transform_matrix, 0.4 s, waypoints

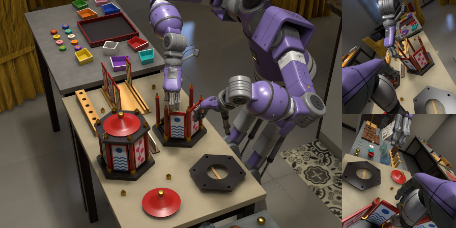R 452 127 160, 0 -1 -100, 51 86 0, 35, tips 15 21 124, 23 71 125, 6 72 125, -10 40 66. L 415 364 222, 0 0 -100, -36 93 0, 96, tips 15 12 123, 21 -106 124, 4 -106 125, -13 -107 122. Base. Camera 1036 1502 1270, -30 -73 -61, -92 39 -2
right matrix: -0.858 0.514 0.000 0.452 0.514 0.858 -0.005 0.127 -0.002 -0.005 -1.000 0.160; gripper: 0.035; thumb: 0.015 0.021 0.124; index: 0.023 0.071 0.125; middle: 0.006 0.072 0.125; ring: -0.010 0.040 0.066
left matrix: -0.935 -0.355 0.003 0.415 -0.355 0.935 0.000 0.364 -0.003 -0.001 -1.000 0.222; gripper: 0.096; thumb: 0.015 0.012 0.123; index: 0.021 -0.106 0.124; middle: 0.004 -0.106 0.125; ring: -0.013 -0.107 0.122
base: 0.000 0.000 0.000

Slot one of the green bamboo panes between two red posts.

right matrix: -0.871 0.491 -0.003 0.448 0.491 0.871 0.001 0.133 0.004 0.000 -1.000 0.120
left matrix: -0.932 -0.362 0.003 0.415 -0.362 0.932 -0.001 0.364 -0.003 -0.002 -1.000 0.224
